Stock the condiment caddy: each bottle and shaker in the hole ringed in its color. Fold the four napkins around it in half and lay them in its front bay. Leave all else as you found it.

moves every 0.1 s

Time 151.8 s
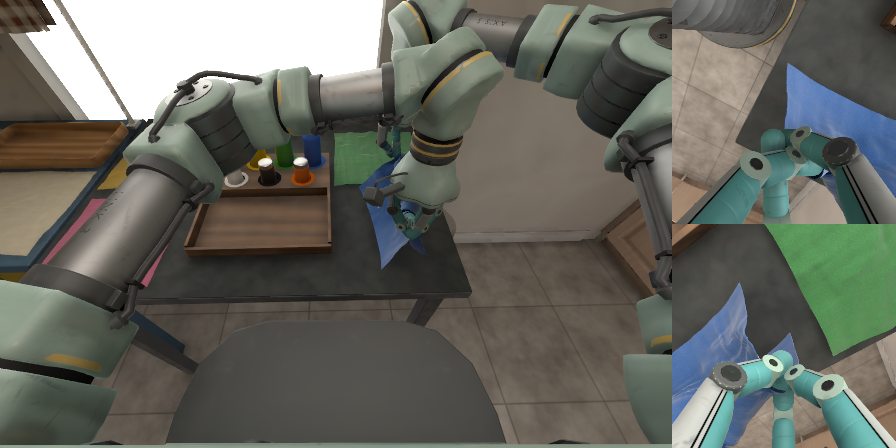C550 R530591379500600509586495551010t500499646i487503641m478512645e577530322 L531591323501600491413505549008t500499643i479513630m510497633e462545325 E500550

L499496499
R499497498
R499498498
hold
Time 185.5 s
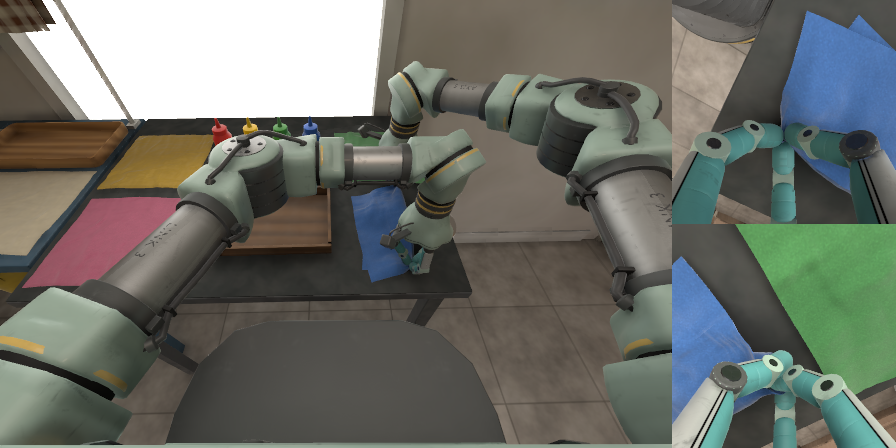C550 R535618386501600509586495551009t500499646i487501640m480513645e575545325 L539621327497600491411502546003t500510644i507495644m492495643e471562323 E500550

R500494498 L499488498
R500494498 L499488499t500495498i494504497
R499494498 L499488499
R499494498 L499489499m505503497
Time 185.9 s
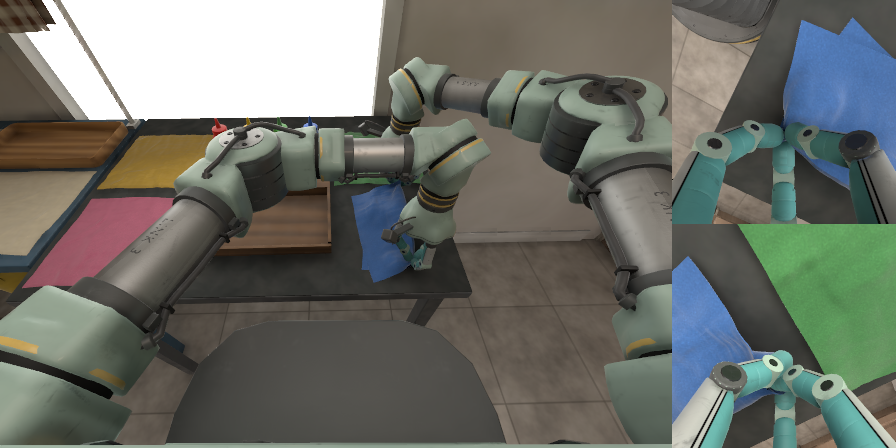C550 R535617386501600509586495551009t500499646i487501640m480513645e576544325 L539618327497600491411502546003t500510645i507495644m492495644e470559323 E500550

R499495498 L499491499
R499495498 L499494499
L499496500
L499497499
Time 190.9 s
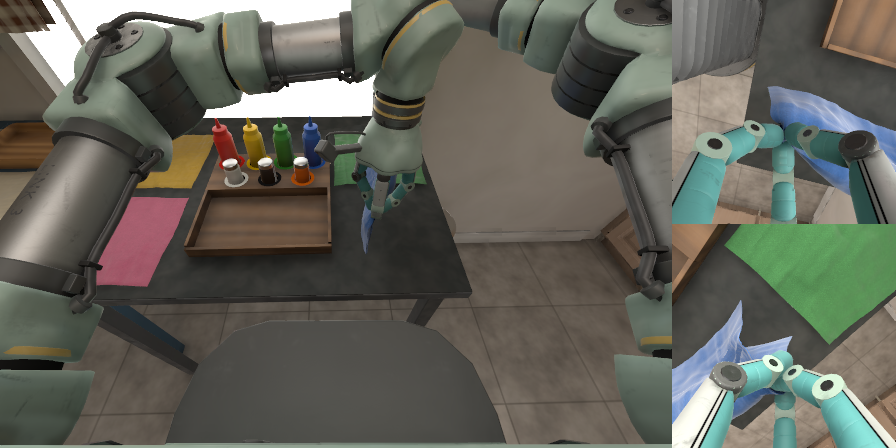C550 R528583386503600508597495523009t500499646i487501640m480513645e567524322 L515583330496600493429502570003t500510645i507495644m492495644e450532325 E500550

R488498497500514500500 L463499504500513500500
R488498496500513500500 L463499505500513501500
R488499496500513500500 L463499505500513501500
R488499495500513500500 L463499506500514501500
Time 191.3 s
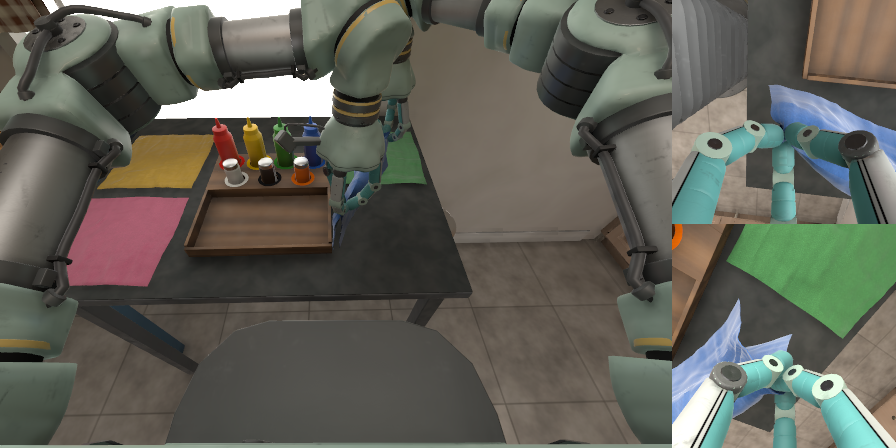C550 R524583385504600507600496507009t500499646i487501640m480513645e564524323 L502583332494600494441501581003t500510645i507495644m492495644e438531324 E500550

R488499494500514500500 L463499507500514500500
R488498494500514500500 L463499507500514500500m505504497
R488498493500514500500 L463498508500513500500
R487499493500514500500 L464498508500514500500
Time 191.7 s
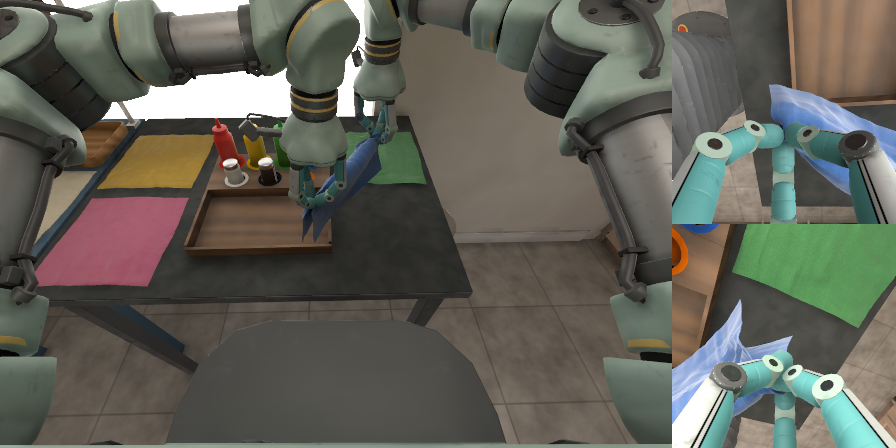C550 R520583383505600506599495489009t500499646i487501640m480513645e560524323 L488583335493600495456502590002t500510645i507495644m492495644e426529322 E500550

R486499493500514500500 L464499509500514501500
R487499494500514500500 L465499510500514501500
R487499495500513500500 L466499513500513500500
R487499496500513500500 L467498515500513500500
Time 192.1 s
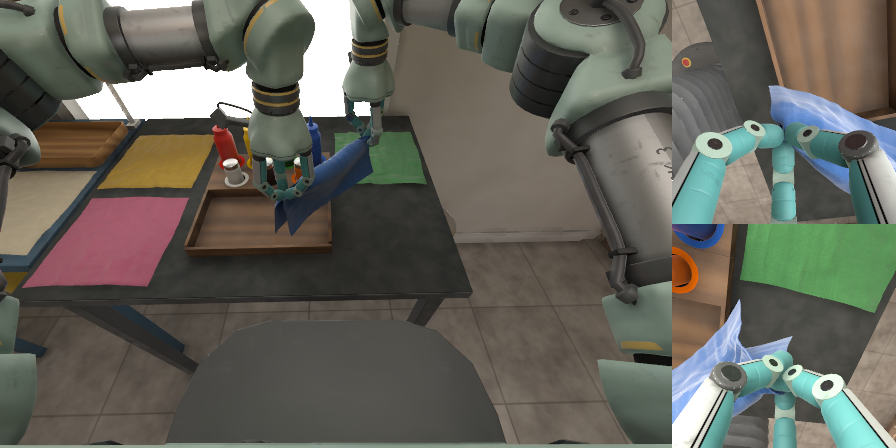C550 R515583382506600505596495472009t500499646i487501640m480513645e556524323 L476583339492600496472502596002t500510645i507495644m492495644e415527318 E500550

R487499497500513500500 L467499517500513500500
R487499497500514500500 L468498518500514500500
R487499497501514500500 L469499518500514500500
R486499496501514500500 L470499518501514501500
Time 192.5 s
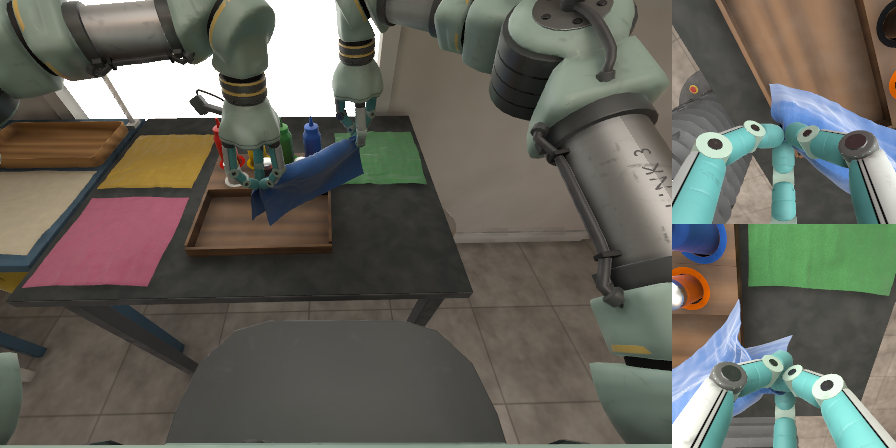C550 R510583382507600504590495456009t500499646i487501640m480513645e551525323 L464583346492600497489502599002t500510645i507495644m493495644e408526314 E500550

R485499496500514500500 L469499519501514501500
R485499495500514500500 L469498520501514501500
R484499495500514500500 L470498520500514500500
R484499495500514500500 L471499520500514500500
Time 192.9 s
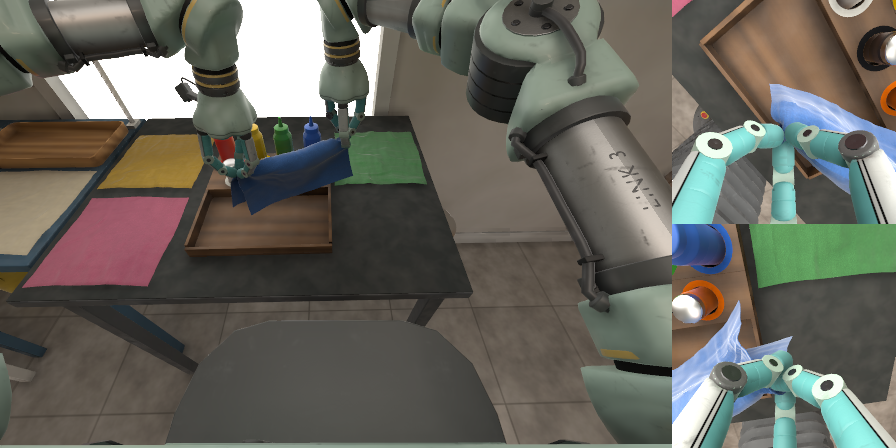C550 R504583380508600503581495441009t500499646i487501640m480513645e545526323 L453583354491600499507502600002t500510645i507495644m493495644e403524311 E500550

R483499495500514500500 L471499520500514500500
R483499494500514500500 L471498521501514500500
R482499493500514500500 L471498522501515500500
R481498493500515500500 L472498522501515501500
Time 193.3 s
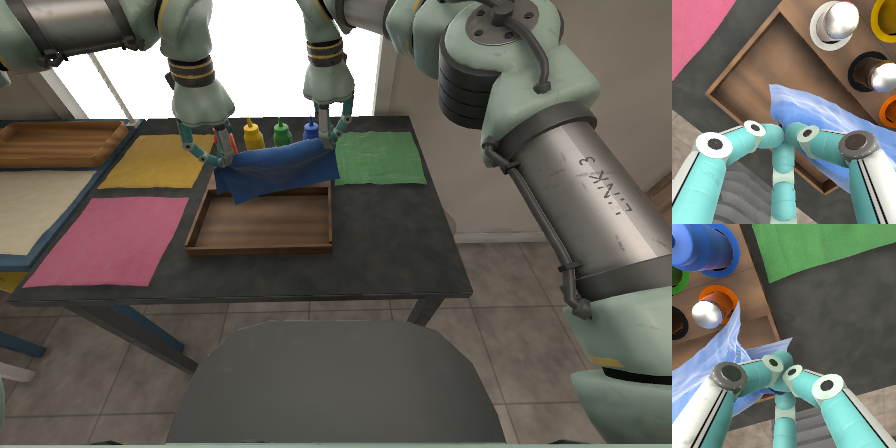C550 R497583379508600501569495428009t500499646i487501640m480513645e538527322 L442583362492600501525501597002t500510645i507495644m493495644e399524309 E500550

R480499493500515500500 L473499522500515501500
R481503493501514500500 L474503522500514501500
R482508493501512500500 L477507520500513500500
R489514495500509500500 L485513514501509500500
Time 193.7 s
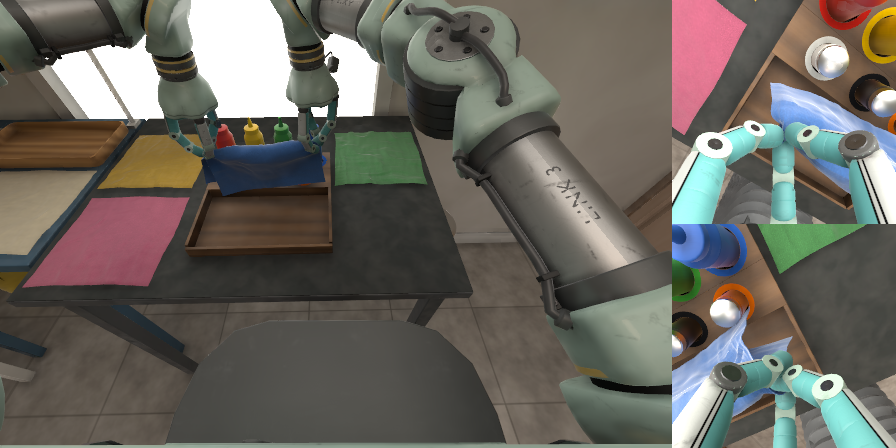C550 R490584377509600500556495417009t500499646i486501640m480513645e529529321 L433585370491600502541502591002t500510645i507495644m493495644e399525309 E500550

R495517497 L493517507
R501515499 L499515502
R502510498 L502510500
R502505497 L502504499
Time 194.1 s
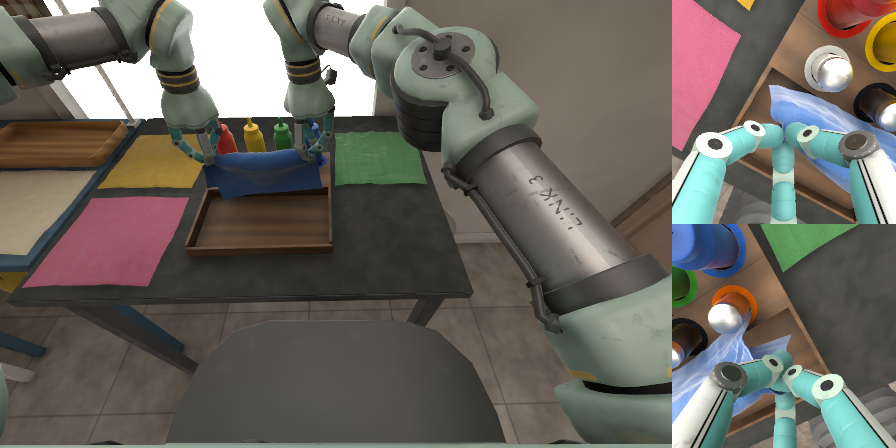C550 R489590378509600499553495416009t500499646i486501640m480513645e527533321 L431590371491600503543501590002t500510645i507495644m493495644e398528310 E500550

hold
L501499498
hold
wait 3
R503499496 L502498498
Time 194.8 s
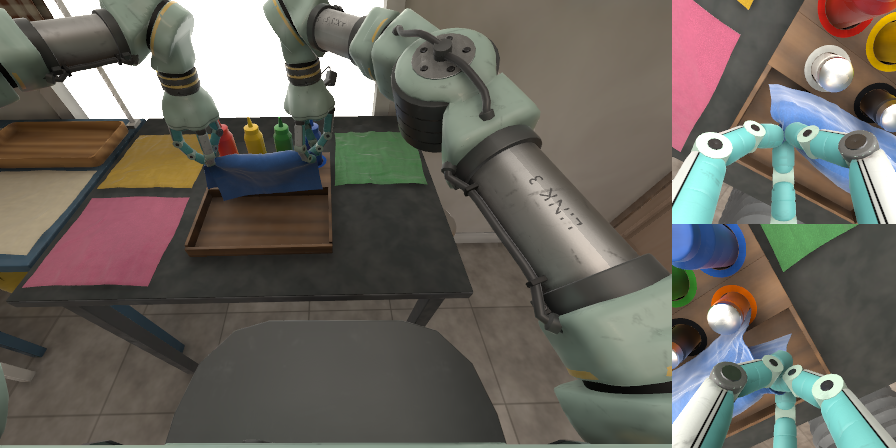C550 R489590378509600499553495416009t500499646i486501640m480513645e527533321 L431590371491600503543501590002t500510645i507495644m493495644e398529310 E500550

R504499496 L503498498
R504499496
hold
hold
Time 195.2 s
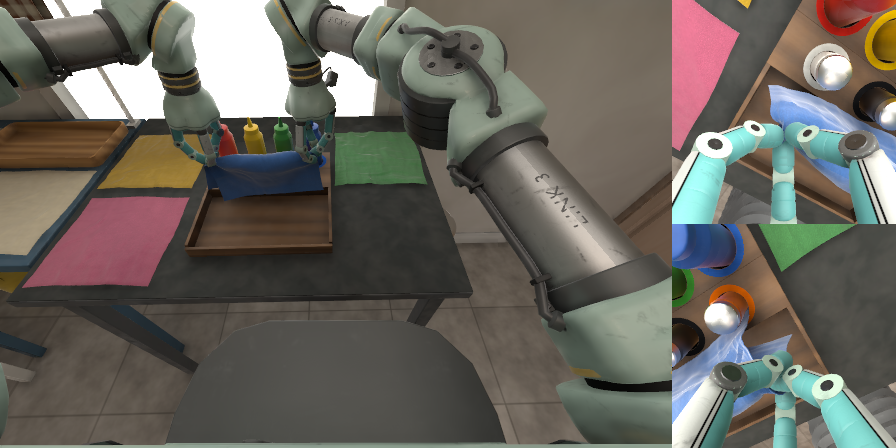C550 R490590377509600499553495416009t500499646i486501640m480513645e529533322 L432590371491600503543501590002t500510645i507495644m493495644e398529310 E500550

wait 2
R502500496 L501499497
R502501494 L501501496
R502504492 L501503493
R502506489e512506504 L502506490
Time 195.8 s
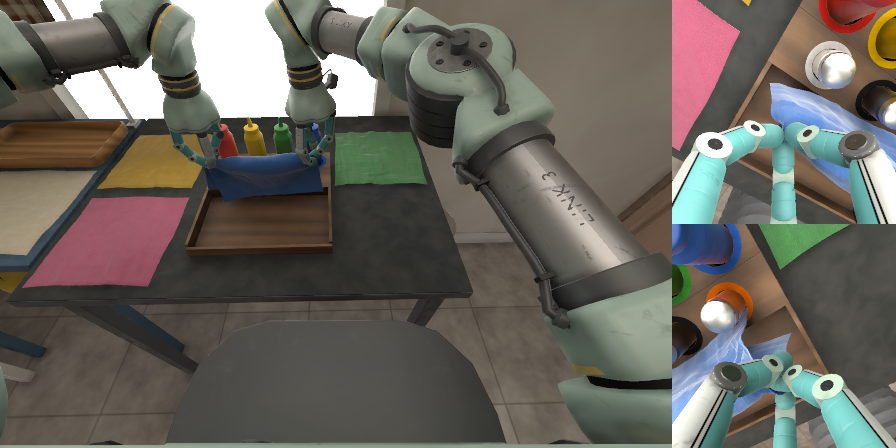C550 R490591376509600499553495416009t500499646i486501640m480513645e531532322 L432591370491600503543501590002t500510645i507495644m493495644e398529310 E500550

R502509485 L502508487
R502510483 L502511484
R502512481 L501512482499500500500
R502513481 L501512482
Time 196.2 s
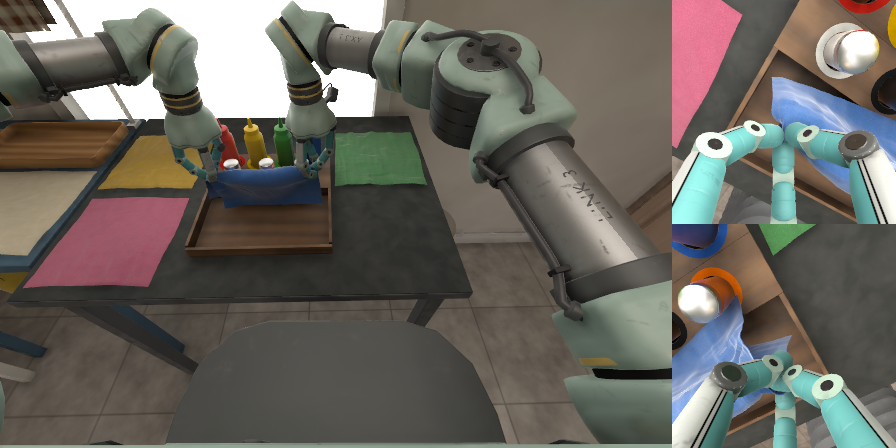C550 R490596370509600500553495416009t500499646i486501640m480513645e538534324 L432596365491600502543501590002t500510645i507495644m493495644e394531308 E500550

R502513481 L501512482
R502513482 L502512482
R502513482 L502513482
R502513482 L501513482
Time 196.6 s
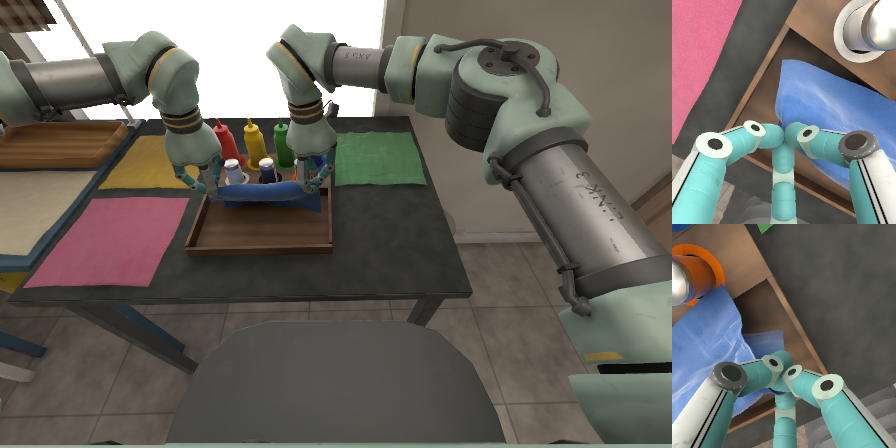C550 R490600365509600500553495416009t500499646i486501640m480513644e544536326 L433601359491600502543502590002t500510645i507495644m493495644e390534306 E500550

R501513481 L501513482
R501512482 L501512482
R502512482 L502512482
R502513482 L502512483
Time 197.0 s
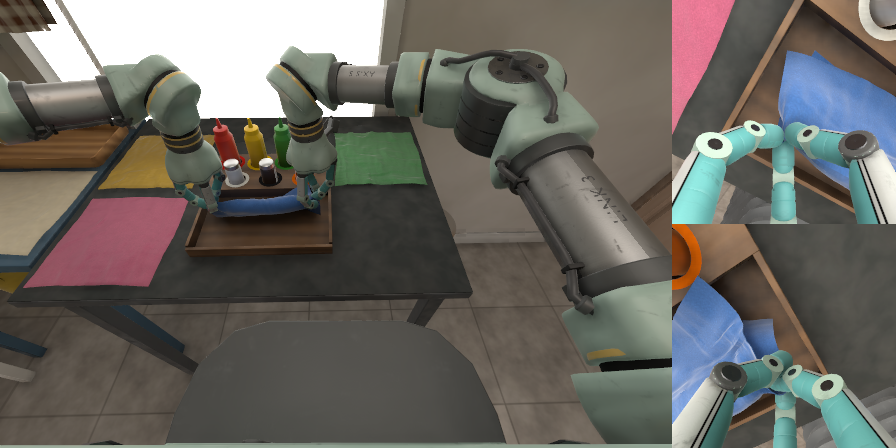C550 R490606358509600500553495416009t500499646i486501640m480513644e548539326 L433606352491600502543502590002t500510645i507495644m493495644e387537304 E500550

R502514482 L502513483
R502513482 L501513483
R501513482 L501513482
R501512483 L501512482
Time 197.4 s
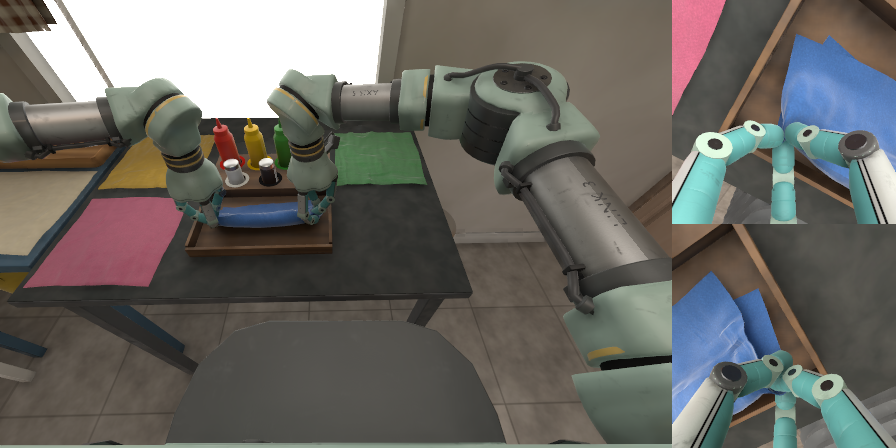C550 R491611352509600500554495416009t500499646i486501640m480513644e550542327 L433611347491600502543502590002t500510645i507495644m493495644e384540302 E500550

R501511485 L502511485
R502508488 L502509488
R502506491 L501506491
R501504494 L501503494
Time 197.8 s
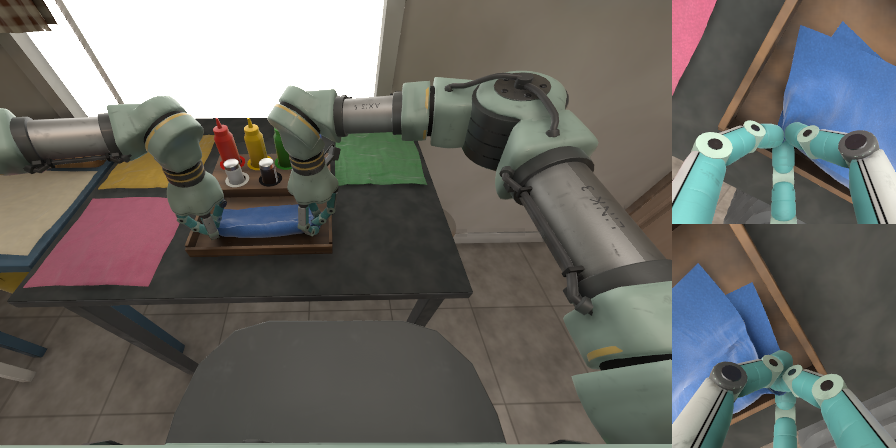C550 R491615349509600500553495416009t500499646i486501640m480513644e552544327 L433615343491600502543502590002t500510645i507495644m493495644e383542301 E500550

R501501496
L501499498
hold
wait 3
R500499500
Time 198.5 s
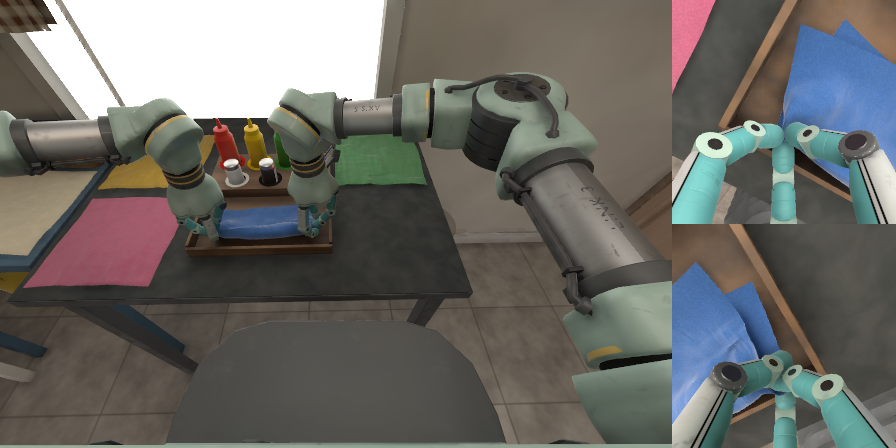C550 R491615348509600499553495416009t500499646i486501640m480513644e552545327 L433615342492600502543502590002t500510645i507495644m493495644e382543301 E500550

hold
R500499500
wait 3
Rt500508495i501494499m506495497 Lt500496498i496504497m504503497
Rt500497498i512501503m503496499 Lt500503500i502500500m498499500
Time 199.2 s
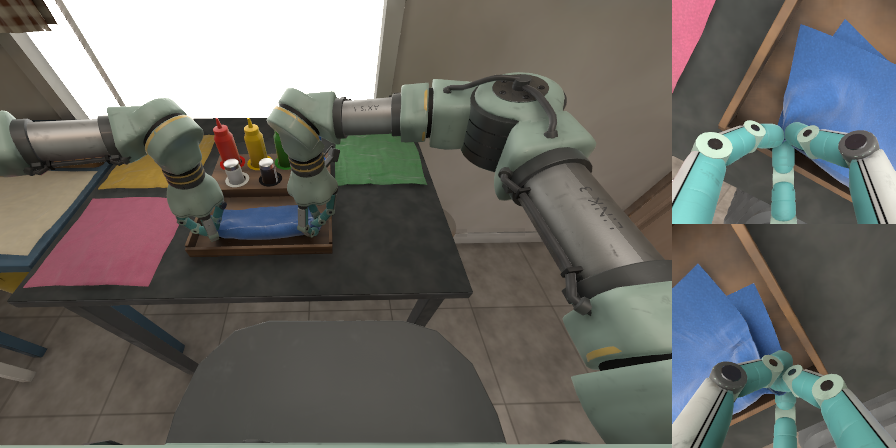C550 R491615349509600499553495416009t500499646i487501640m480513645e552545327 L433615342491600502543502590002t500510645i507495644m492495644e382543301 E500550

Rt500483501i526509507m500498502 Lt500511501i510495502m490495502
Rt500479501i531512507m499499502 Lt500514502i513493503m487493503
Rt500483501i535513508
Ri518506503
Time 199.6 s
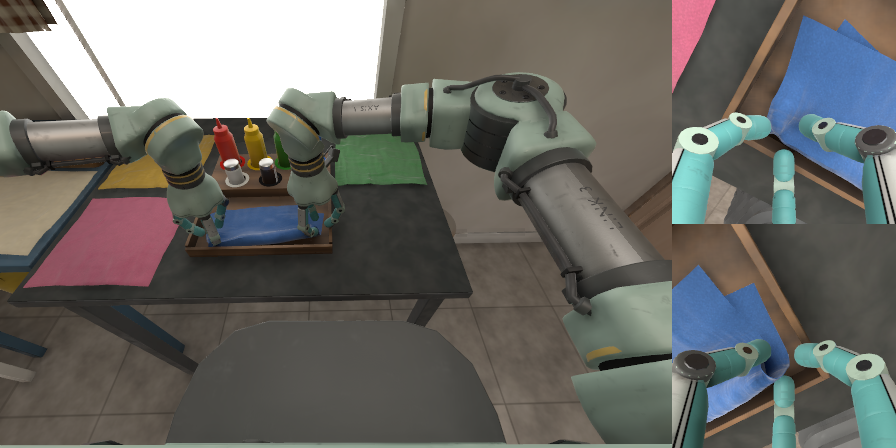C550 R491615349509600499553495416029t500478646i518512646m480512646e552545327 L433615342491600502543502590029t500523647i519489646m481489646e382543301 E500550

Ri507502501
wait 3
R501496499t500493500i506503500m494504500 L501496499t500507500i507496500m494496500
R501493499 L500493499
R501487499t500494500 L500488499
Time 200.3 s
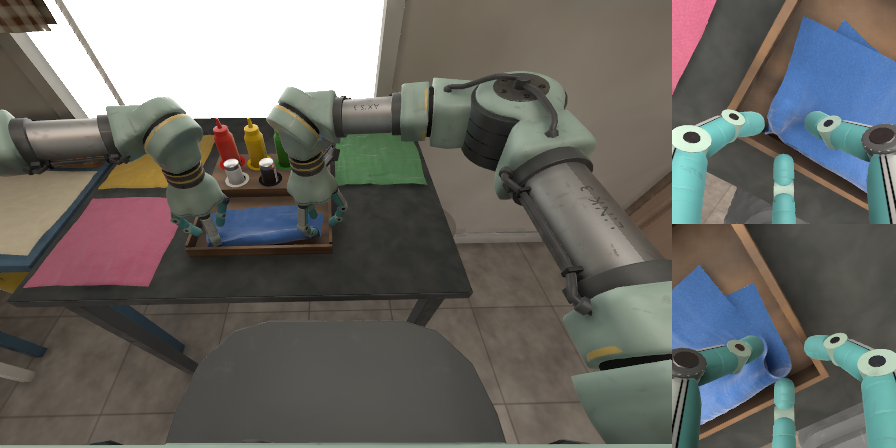C550 R491614349509600499553495416041t500471647i525514647m476514646e552544327 L433615342491600502543502590041t500529647i524486647m476486647e382542300 E500550

R502482499i502501500m497501500 L500482499
R502475499 L500475499
R503470498 L499470498m499500500
R503467498 L499467498
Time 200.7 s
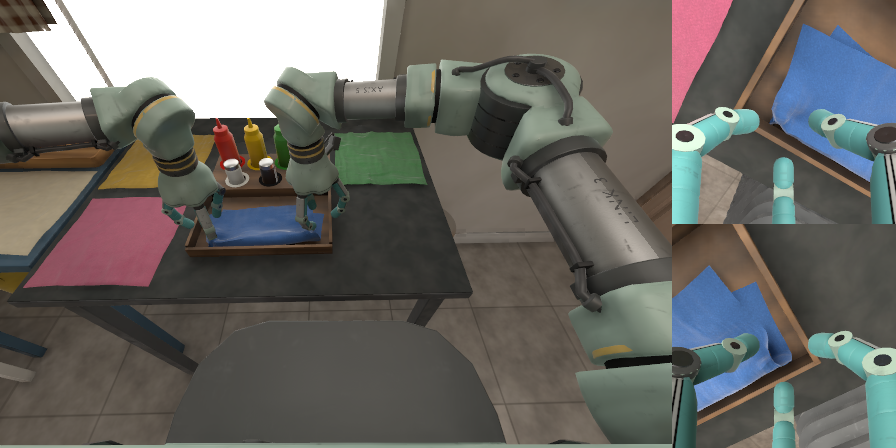C550 R491607349509600499553495416046t500469647i527515647m473515646e552539327 L433607342492600502543502590046t500531647i527484647m474484647e382538299 E500550

R503467499 L499467499
R503471499 L500470499
R502476499 L500475499
R502483499 L500482499
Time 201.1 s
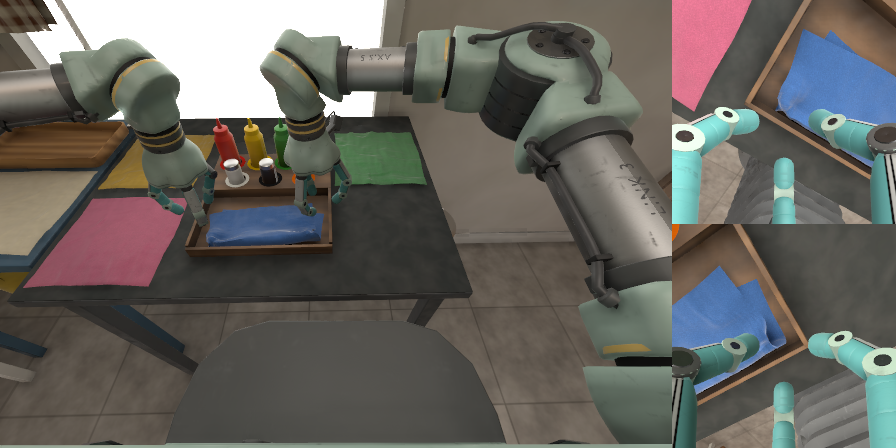C550 R492597349509600500553495416046t500469647i527515647m473515646e553532326 L432597342492600502543502590046t500531647i527484647m473484647e382532298 E500550

R501489499 L500489499
R501494499 L500494499
L501497499
hold
